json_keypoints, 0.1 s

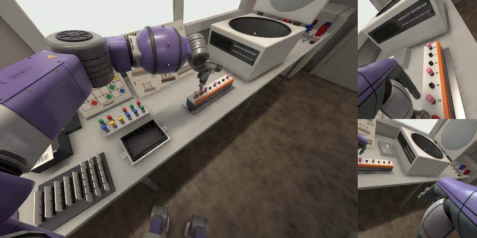R 357 -352 1114, 0 0 -100, 100 0 0, 96, tips 15 -12 123, 21 106 124, 4 106 125, -13 107 122. L 660 -2 873, 0 -1 -100, -96 28 0, 12, tips 15 -27 124, 15 -66 126, 6 -43 75, -10 -40 66. Base. Head 12 54. Camera 173 15 1245, 57 12 -81, 21 -98 0
{"right": {"points": [357.3, -351.7, 1234.4, 299.4, -351.7, 1114.4, 415.4, -351.8, 1114.5], "thumb": [14.9, -12.1, 123.1], "index": [21.1, 105.7, 124.2], "middle": [4.0, 106.3, 125.3], "ring": [-12.5, 106.7, 121.6]}, "left": {"points": [659.4, -1.1, 993.4, 644.3, 2.7, 873.3, 675.3, -6.3, 873.5], "thumb": [14.7, -27.3, 124.0], "index": [15.0, -66.0, 125.7], "middle": [6.0, -43.3, 74.7], "ring": [-9.9, -40.3, 65.9]}, "base": [0.0, 0.0, 0.000], "head": [0.208, 0.948]}

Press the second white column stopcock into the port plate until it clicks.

{"right": {"points": [358.0, -351.8, 1234.1, 300.0, -351.8, 1114.1, 416.0, -351.9, 1114.1], "thumb": [14.9, -12.0, 123.1], "index": [21.1, 105.6, 124.3], "ring": [-12.6, 106.7, 121.6]}, "left": {"points": [659.7, -1.4, 980.4, 644.1, 2.8, 860.4, 675.4, -6.3, 860.4], "thumb": [14.7, -28.0, 124.1], "index": [14.7, -66.2, 125.7], "middle": [5.8, -43.6, 74.2], "ring": [-9.9, -40.3, 65.4]}, "base": [0.1, -0.1, 0.000], "head": [0.211, 0.947]}
